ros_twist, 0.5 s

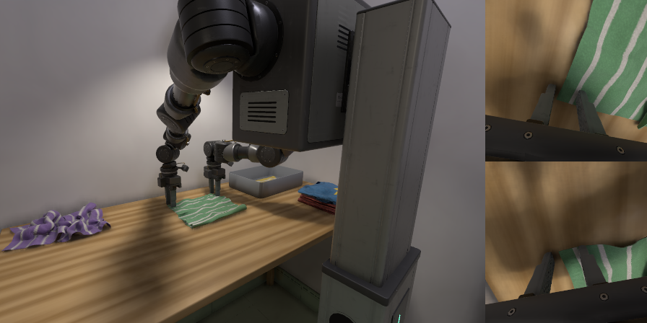R 619 -129 13, -3 0 -100, -100 0 3, 37. L 627 86 13, -3 0 -100, -100 1 3, 32. Base. Camera -257 497 391, 72 -66 -21, -67 -74 2

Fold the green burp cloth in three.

right_twist: {linear: {x: -0.006, y: 0.001, z: -0.001}, angular: {x: 0.00, y: 0.01, z: 0.00}}
right_gripper: {position: 0.016}
left_twist: {linear: {x: -0.005, y: 0.000, z: -0.002}, angular: {x: -0.01, y: 0.00, z: 0.00}}
left_gripper: {position: 0.016}
cmd_vel: {linear: {x: 0.000, y: 0.000}, angular: {z: 0.000}}
